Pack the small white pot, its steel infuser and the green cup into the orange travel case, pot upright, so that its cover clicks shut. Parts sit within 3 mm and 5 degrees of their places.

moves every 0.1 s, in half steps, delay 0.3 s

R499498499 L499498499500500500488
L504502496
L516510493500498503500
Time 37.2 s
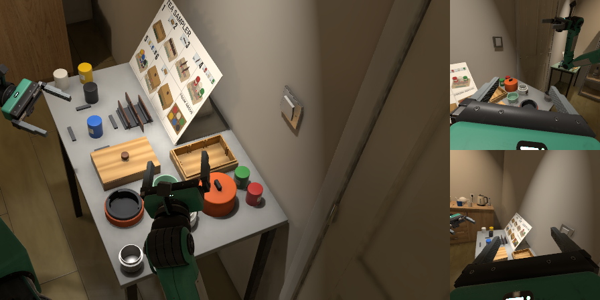C551 R497734434501507600593464502110e520810339 L417778497594507465465517408110e322848482

L535522487499496507500
L554536480500494511500
L569546476500492514500
L579550471499490516500e540510497
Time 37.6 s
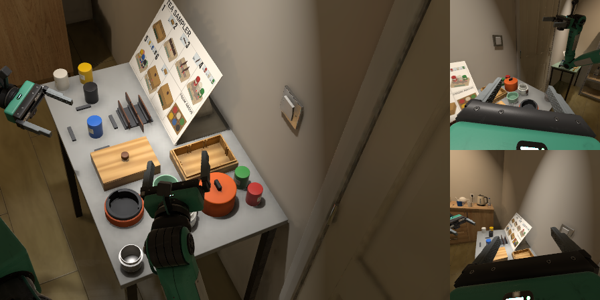C551 R497734434501508600593464502110e520810339 L421780495594510467466515407098e323848482

L585554468499490516500e551514494
L585556468500490517500e557512494
L585556471499490518500e561512490
L585556471499490518500e566512484
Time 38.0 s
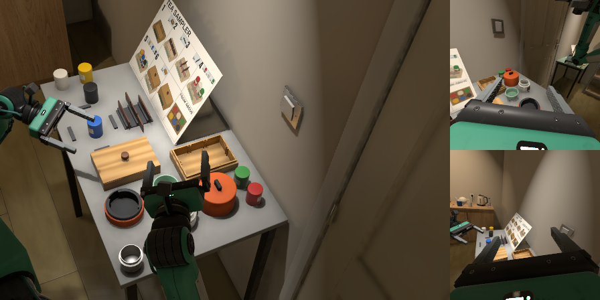C551 R497734434501508600593464502110e520810339 L439792489594520473470511405098e331850481

L583556470499490518500
L585554471497488517500
L585556471499488516500
L583556470500490517500
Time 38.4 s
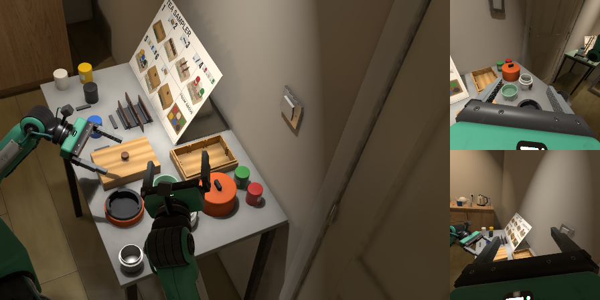C551 R497734434501508600593464502110e520810339 L460806482592534480477506403098e345853478

R496498499 L583554470499490518500
L585554471499490518500e576502466
L580552473499490516500
L571548474499492516500
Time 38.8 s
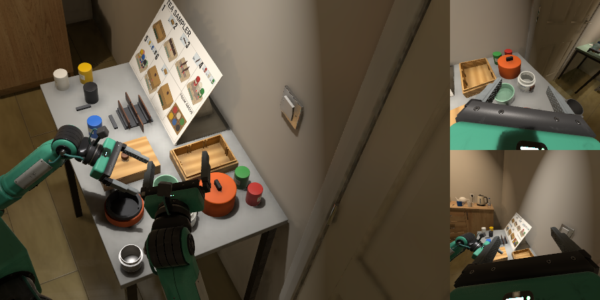C551 R497734434501508600593464502110e520810339 L477817476588545486483503402098e360854472

L554536480500492511500
L535524487499494507500
L517512494
L504502499
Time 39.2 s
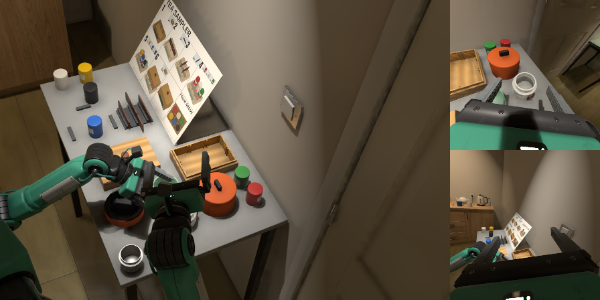C551 R497734433501508600593464502110e520810339 L493828471584554491489501401098e373853466

hold
hold
hold
hold
hold
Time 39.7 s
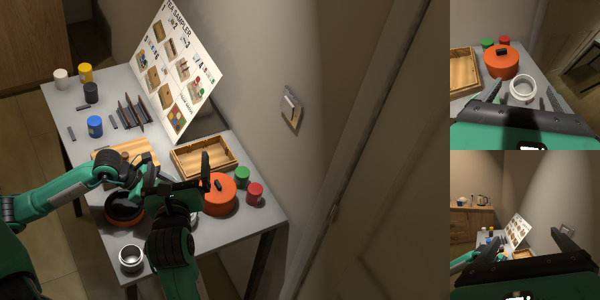C551 R497734433500507600593464502110e520810339 L496830470583555492490500401098e375853465

L496496501
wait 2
L499500499
L507506499
L517516497
L524530496
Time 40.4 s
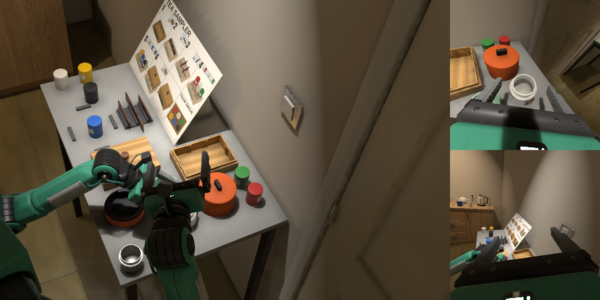C551 R497734433500507600593464502110e520810339 L496830470583555492490500401098e375853465

L527540496
L521532498
L511520500
L503508500
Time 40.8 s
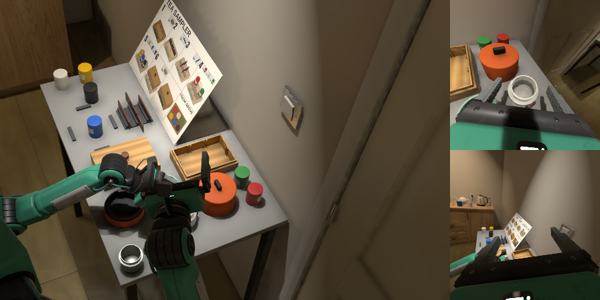C551 R497734433500507600593464502110e520810339 L501836469583555491490500401098e376853463

hold
hold
L497498500501500501460
L497498500501500501460
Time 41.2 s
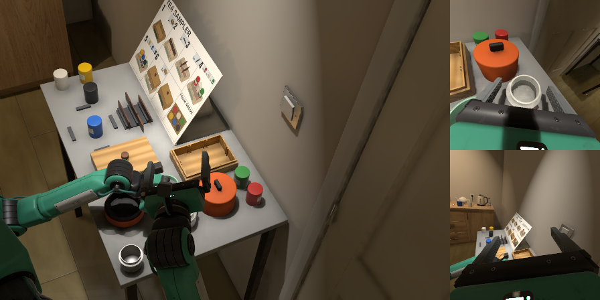C551 R497734433500507600593464502110e520810339 L503839469583555492490500401098e376853463

L499498499500500500460
L499498499499500499460
L497498500499500499490
L497498500500500500490
L497492500500500500490
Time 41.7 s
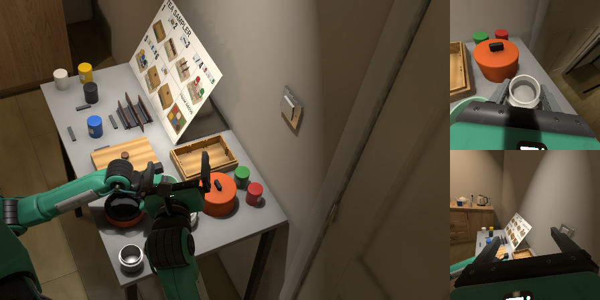C551 R497734433500507600593464502110e520810339 L503839469583556492490500401065e377853463

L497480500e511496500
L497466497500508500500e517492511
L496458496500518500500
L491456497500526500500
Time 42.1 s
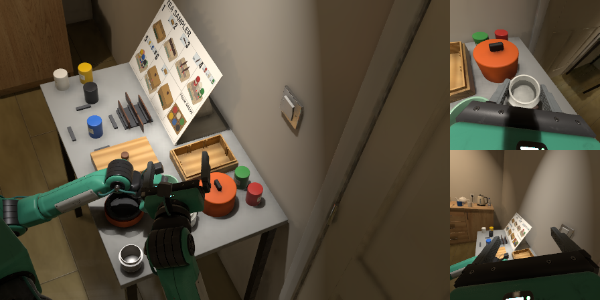C551 R497734433500507600593464502110e520810339 L503838469583556492490500401064e377853463

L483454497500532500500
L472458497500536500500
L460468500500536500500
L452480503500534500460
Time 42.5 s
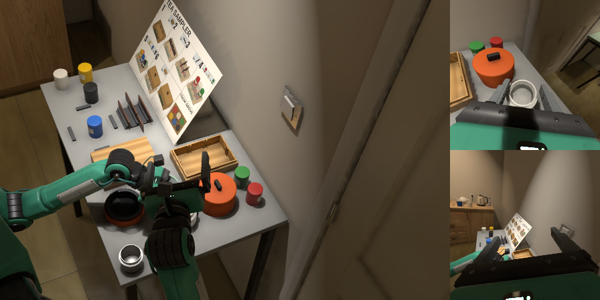C551 R497734433500507600593464502110e520810339 L502829468580556479475500403065e381849472

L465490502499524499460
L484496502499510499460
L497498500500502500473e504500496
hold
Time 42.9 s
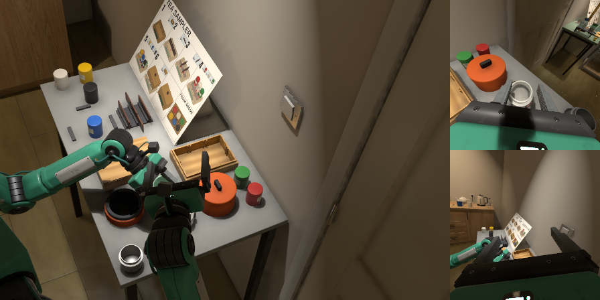C551 R497734434500507600593464502110e520810339 L494824469573556460452500412038e378846481

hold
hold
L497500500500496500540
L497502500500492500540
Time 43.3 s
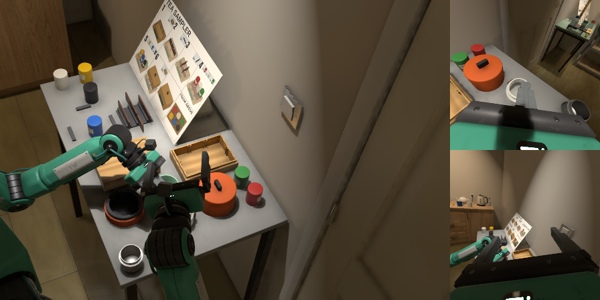C551 R497734433500507600593464502110e520810339 L493823468572556458450500414000e378846481

L499506499500488500540
L500510500500482500540
L500514503500474500540
L499516501500472500527
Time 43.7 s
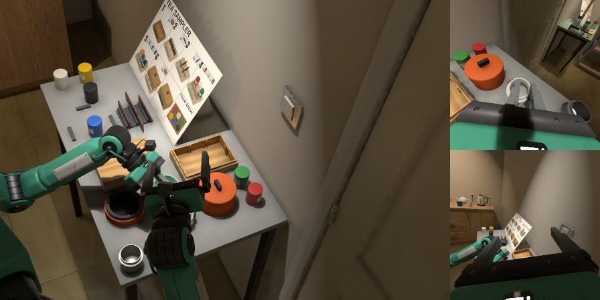C551 R497734433500507600593464502110e520810339 L493824469573556461453500412043e377847479

L499514499500474500500
L499510501501478499500
L499506501501484499500
L497506500500490500500
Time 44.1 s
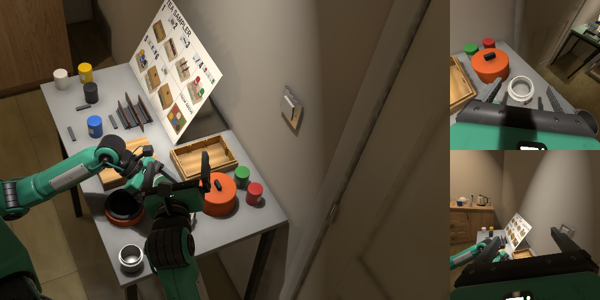C551 R497734433500507600593464502110e520810339 L494828469579556475470500404098e375851473

hold
L497498500500498500500
hold
hold
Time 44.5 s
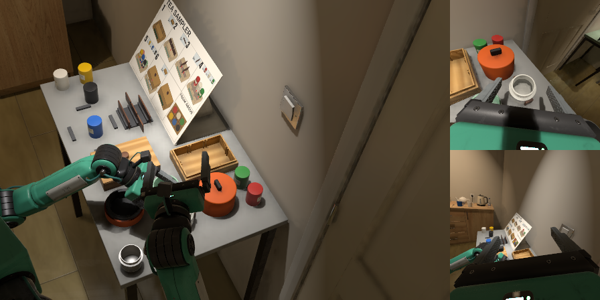C551 R497734433500507600593464502110e520810339 L494830469581556484481500402098e374852469

hold
L507508499
L518518498
L527530496e510502484
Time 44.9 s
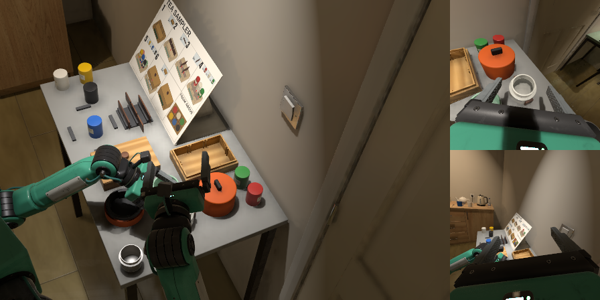C551 R497734433500507600593464502110e520810339 L494830469581556485481500402098e374852469

L528538494e508504480
L520532497
L510522499
L503510500
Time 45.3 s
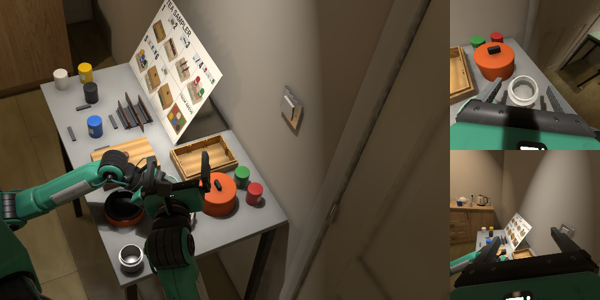C551 R497734433500507600593464502110e520810339 L500836468581556485481500402098e375852466

hold
hold
L497496500499500499460
L497498500499500499460
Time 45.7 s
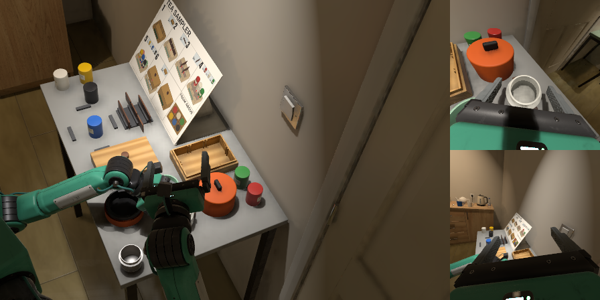C551 R497734433500507600593464502110e520810339 L501839468581556485481500402098e376853466

L497498500500500500460
L497498500500500500460
L497498500500500500490
L497498500500500500490
L497498500500500500490
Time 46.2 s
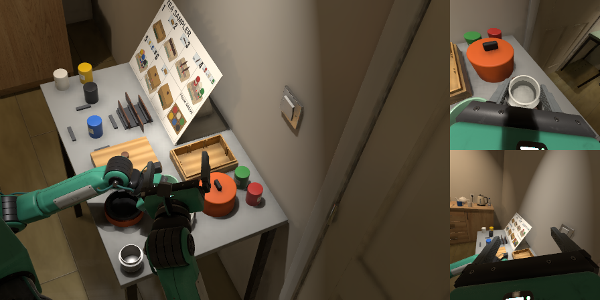C551 R497734433500507600593464502110e520810339 L501839468581556484481500402065e375853466

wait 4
L497486500
L494474500500502500500
L490462499501512499500
L484458499501522499500
L475458500500530500500
L465460502500534500500e500480548
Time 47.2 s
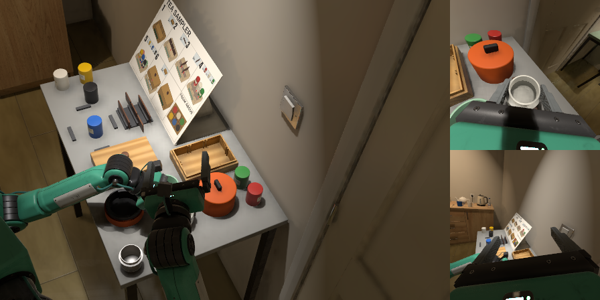C551 R497734433500507600593464502110e520810339 L501836468581556483479500402065e377851468

L456464502500534500500
L449470503500534500500
L446478506500536500500
L443484506500536500500
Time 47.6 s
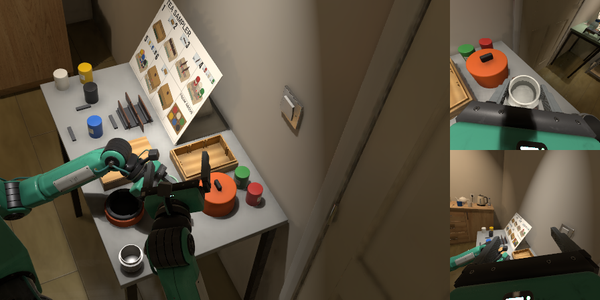C551 R497734434500507600593464502110e520810339 L495827468575556465458500409065e376847479

L442490507500536500500
L441494509500536500500e482488527
L441496509499534501500
L439496507499534501500
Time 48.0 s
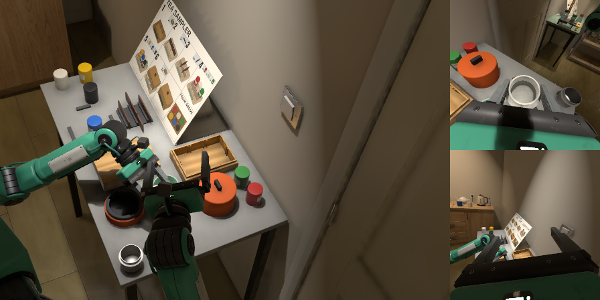C551 R497734434500507600593464502110e520810339 L484823469564556447436500423065e372844488

L438498509500536500500
L441500509500536500500
L446502509500532500500
L453504507500526500500e485486524
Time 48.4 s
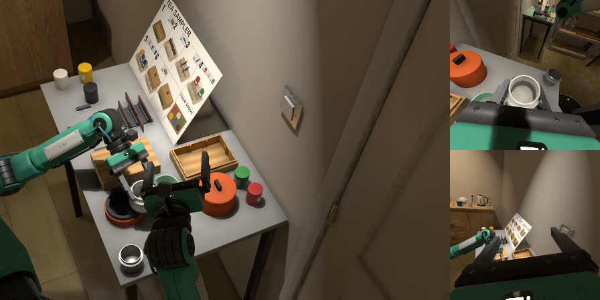C551 R497734433500507600593464502110e520810339 L471822471547556432418500443065e368841494

L466506506500520500500e482484527
L479506502500512500500e486486523
L489504500500506500500e494492511
hold
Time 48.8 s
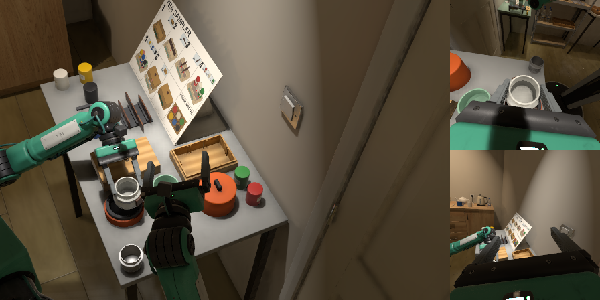C551 R497734434500507600593464502110e520810339 L460823473531556423407500462065e364838499

hold
hold
hold
L503510497506498508500
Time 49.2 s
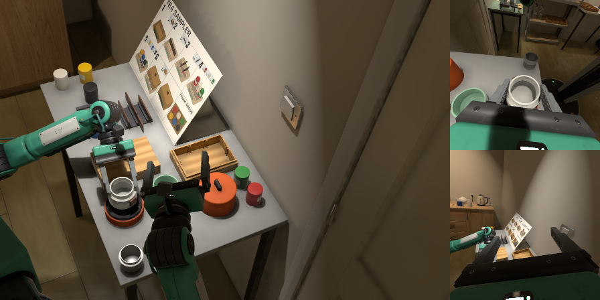C551 R497734434500508600593464502110e520810339 L459824473528556422406500466065e363837501

L506524494510498515500
L504526496511500514500e510488513
L501524496509500511500e503484517
L499518499506500506500e497486517
L499514499e493490513
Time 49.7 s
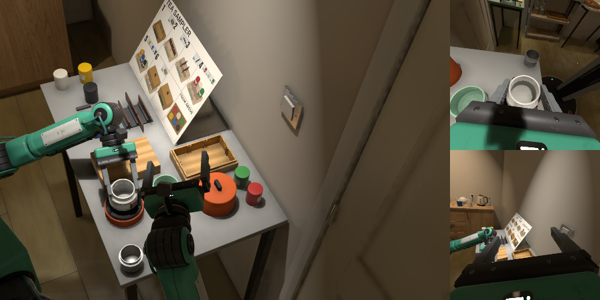C551 R497734434500508600593464502110e520810339 L460828472524562425406495465065e364835502

L501508496
L504506496
L501508499496498496500
L497510500493498490500
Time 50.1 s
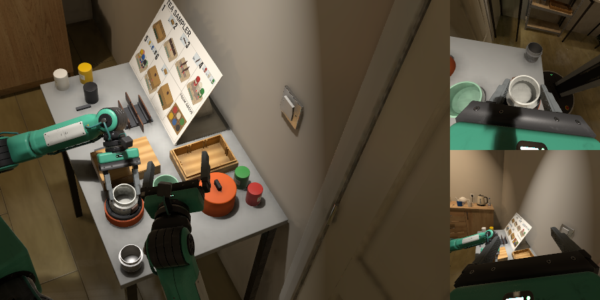C551 R497734434500508600593464502110e520810339 L460832472522565427407492465065e363833505

L492514503490500487500
L490514504490500487500
L494512503493500490500
L496510501496500496500
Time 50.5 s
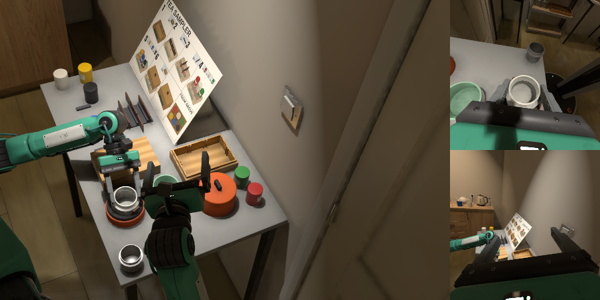C551 R497734434500508600593464502110e520810339 L461835472525561425406496465065e360836502

hold
hold
hold
L499502499500500500533
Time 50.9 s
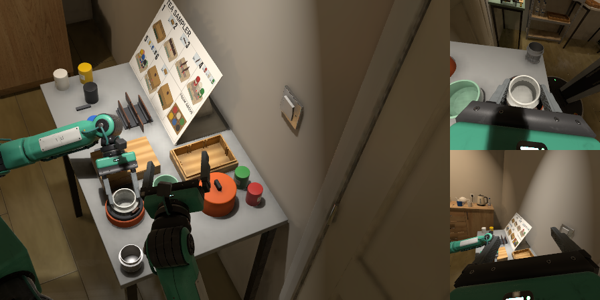C551 R497734434500508600593464502110e520810339 L460837473529556422406499465065e357838501

hold
hold
hold
hold
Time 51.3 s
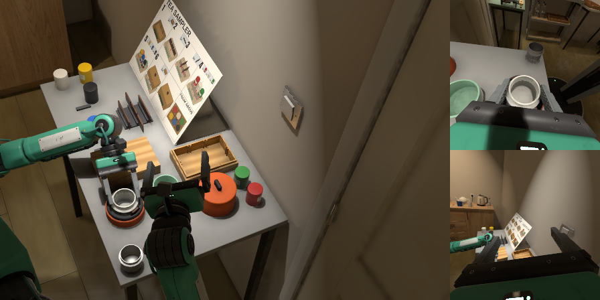C551 R497734434500508600593464502110e520810339 L460838473529555422406499465088e357838501

hold
L499484499
L499466499
L499442496501496499500
L501428484503488500500
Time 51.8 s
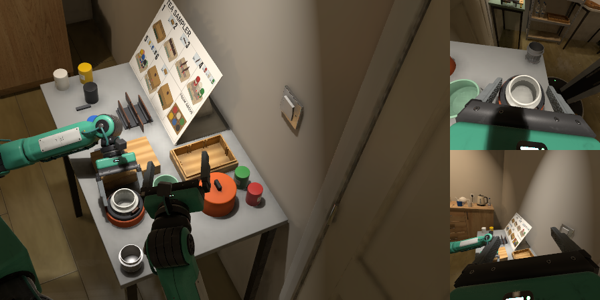C551 R497734434500508600593464502110e520810339 L460838472529556422406499465098e358838501

L504450450501480501500
L509484417501476501500e501528467
L511508398503474500500e500540452
L511520398503474500500e497538449
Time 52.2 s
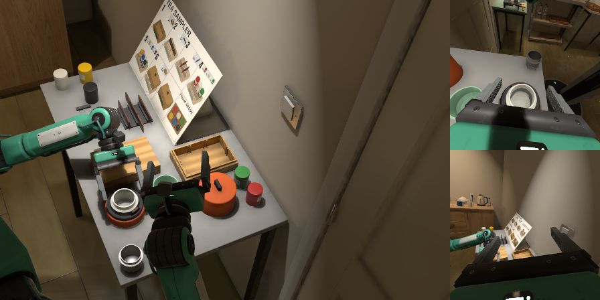C551 R497734434500508600593464502110e520810339 L461825470534557425409500459098e359836503

L508524407501474501500e497536449
L508522418501478501500e501532450
L505514441503484500500
L503506463501490499500
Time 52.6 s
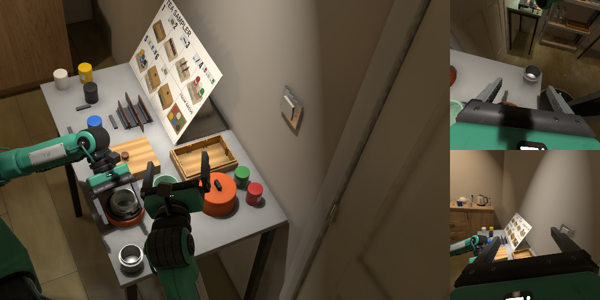C551 R497734433500507600593464502110e520810339 L464828446548559436420500440098e359845492

L498504482500496500500
hold
hold
hold
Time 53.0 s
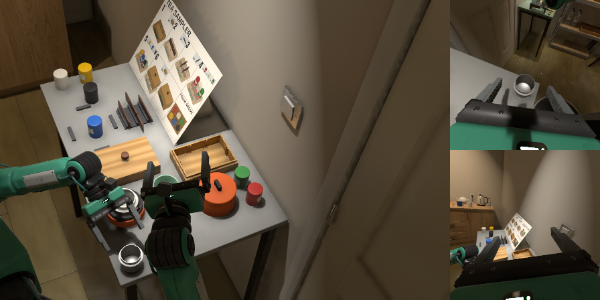C551 R497734433500507600593464502110e520810339 L465831436553560441426500433098e359848486

hold
L504508493
L511518486
L515528479
L517538477
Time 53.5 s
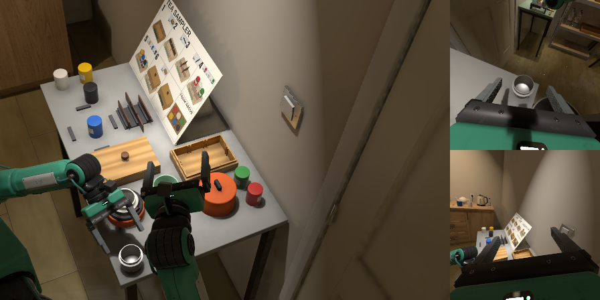C551 R497734434500507600593464502110e520810339 L465831436553560441425500433098e359848485

L513532482
L507520490
L501508496
hold
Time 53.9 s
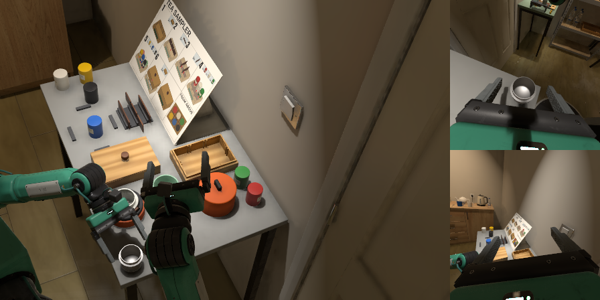C551 R497734433500507600593464502110e520810339 L469838432553560440425500434098e360850481

hold
L497498500500500500460
L497498500500500500460
L497498500500500500460
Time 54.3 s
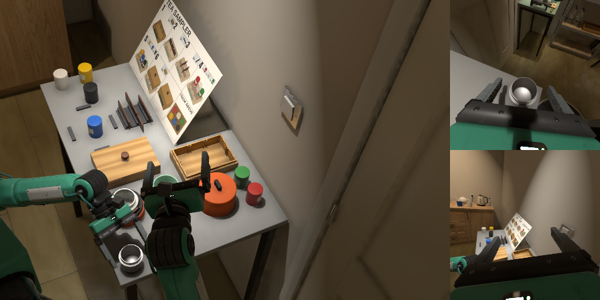C551 R497734433500507600593464502110e520810339 L470840431553560440425500434098e360850481

L497498500500500500460
L497498500500500500460
L497498500500500500490
L497496500499500499490
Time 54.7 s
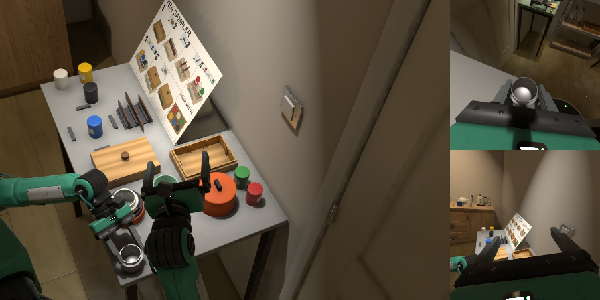C551 R497734433500507600593464502110e520810339 L469840431553560440425500434055e360850481

L499486501499500499490
L497474506500498500500
L494452514500492500500e516494507
L493434527501486499500e516492510
L489430548501482499500
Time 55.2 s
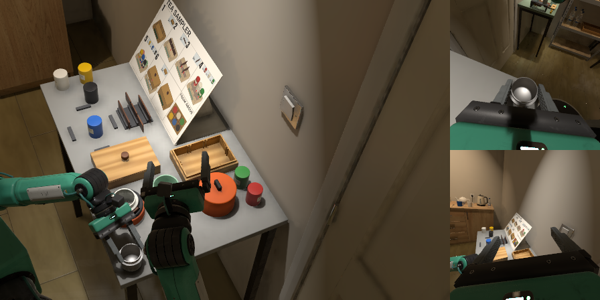C551 R497734433500507600593464502110e520810339 L470838431553560440426500433055e361850482

L482434569500478500500
L479444584500476500500
L479454589500478500500
L478462593500478500500e473484533
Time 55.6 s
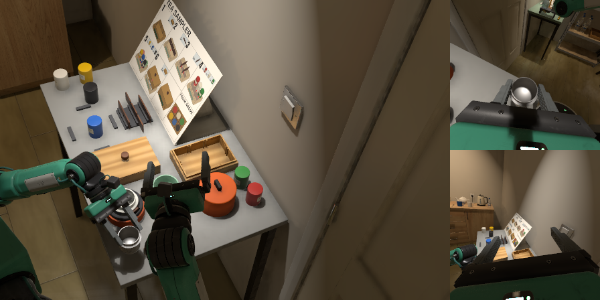C551 R497734433500507600593464502110e520810339 L467823442561560449436500423055e362847486

L478472596500478500500e468488527
L478490588500480500500
L482506572500482500500
L489516545501486499500
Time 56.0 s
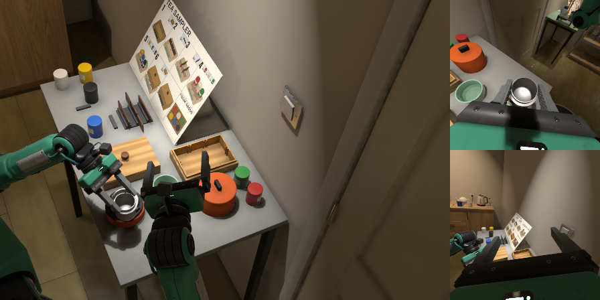C551 R497734434500507600593464502110e520810339 L463815463569560460450500414055e356843494

L494520520501492499500
L497514506
hold
hold
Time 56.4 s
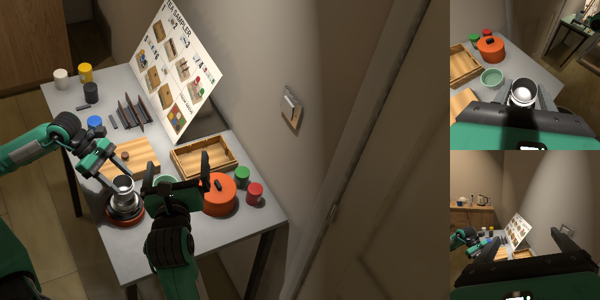C551 R497734434500508600593464502110e520810339 L461818474573560467459500409055e349843495

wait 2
L499506499
L500514497
L499520499
L499522499
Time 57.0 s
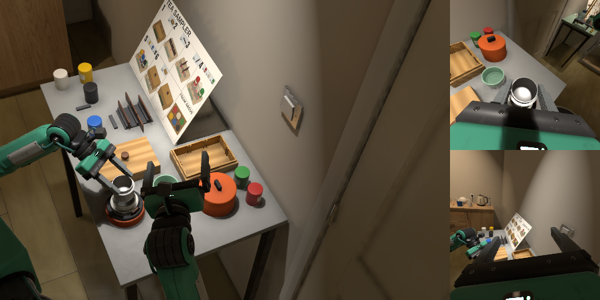C551 R497734434500508600593464502110e520810339 L461819474573560467459501409055e348844494

L499528499
L499534499
L497538500
L497538500e484512479
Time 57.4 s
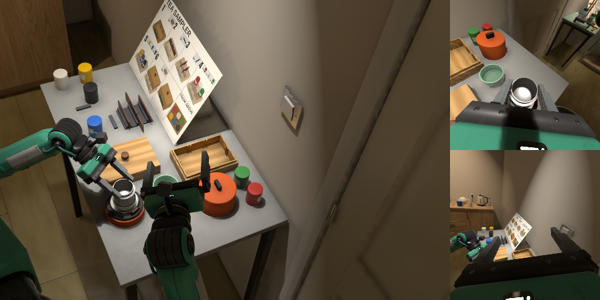C551 R497734434500508600593464502110e520810339 L461825474573560467459500409055e345845492

L499528499e490510482
L499512499
L497504500
hold
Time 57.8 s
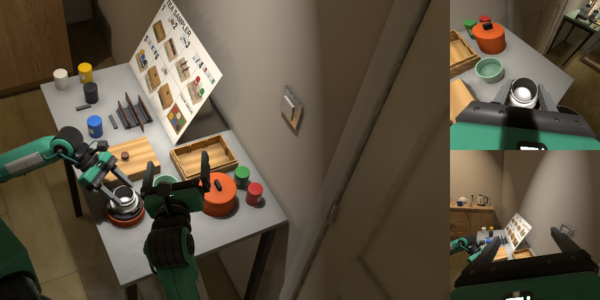C551 R497734434500508600593464502110e520810339 L461833474573560467459500409055e341847488

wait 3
L499500499500500500540
L499500499500500500540
L499498499500500500540
L497498500500500500526
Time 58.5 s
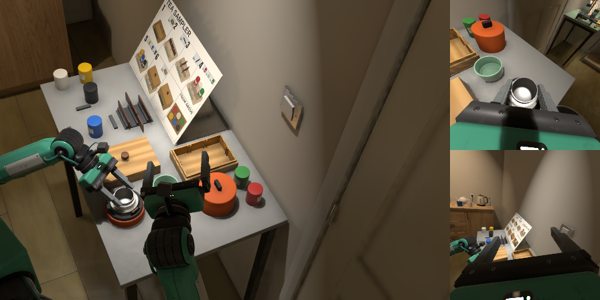C551 R497734434500507600593464502110e520810339 L461833474573560467459500409061e341847488

hold
hold
hold
hold
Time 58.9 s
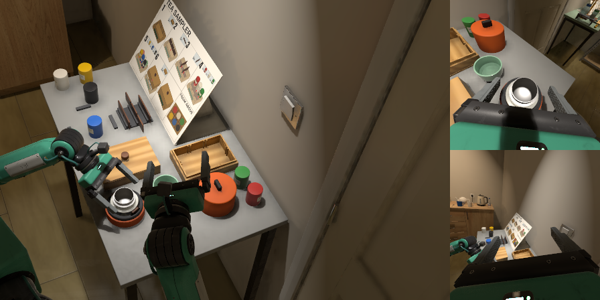C551 R497734434500508600593464502110e520810339 L461834474573560467459500409108e341847488

L500484500
L500468500
L504446504501498504500
L511432514503498508500
L536444535507498513500
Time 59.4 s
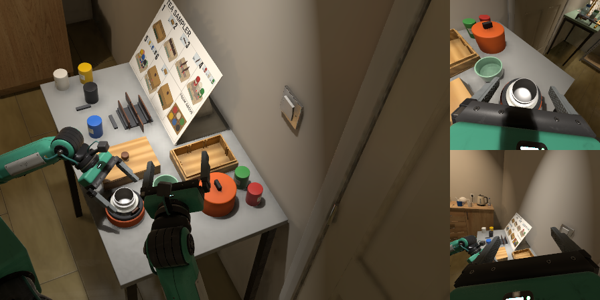C551 R497734434500508600593464502110e520810339 L461830474573560467459500409108e342847490

L555474555509498517500
L564512563507498518500e575466529
L563542562507496518500
L553556552509496517500
